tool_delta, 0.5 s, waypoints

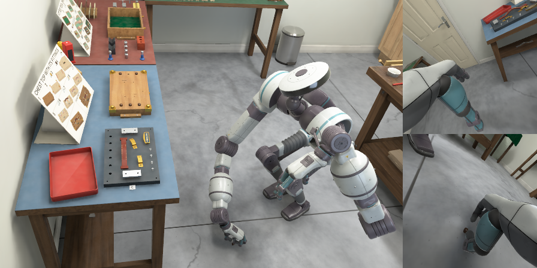R 387 1877 1248, 1 100 -1, 93 -1 -36, 16, tips 24 33 133, 25 83 136, 9 54 93. L 450 1006 930, 0 100 0, 86 0 51, 119, tips 21 14 152, 30 -130 154, 6 -130 154. Base. Camera 1906, 6 64 77, 99 -10 0

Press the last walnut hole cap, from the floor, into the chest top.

R499500513500500500501t500500500i500500500m500500500 B500500500
